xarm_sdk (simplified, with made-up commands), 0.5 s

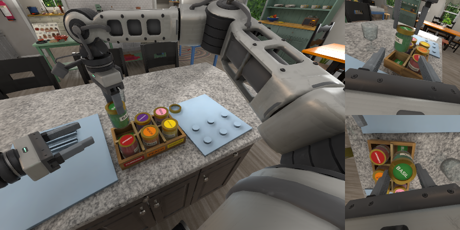R 486 -90 172, 0 0 -100, 99 16 0, 59. L 456 23 139, 26 -96 -14, -96 -26 0, 77. Base. Head -35 42. Camera 109 -48 426, 61 -43 -66, -58 -82 0
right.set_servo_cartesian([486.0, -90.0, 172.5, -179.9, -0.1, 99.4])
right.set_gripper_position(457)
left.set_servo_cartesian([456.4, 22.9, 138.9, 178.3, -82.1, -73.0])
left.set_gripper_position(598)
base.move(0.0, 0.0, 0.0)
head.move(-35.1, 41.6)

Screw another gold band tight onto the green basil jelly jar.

right.set_servo_cartesian([486.4, -89.9, 184.3, -179.9, 0.1, 125.5])
right.set_gripper_position(352)
left.set_servo_cartesian([456.2, 22.9, 138.8, 178.4, -82.1, -73.1])
base.move(0.0, -0.1, 0.0)
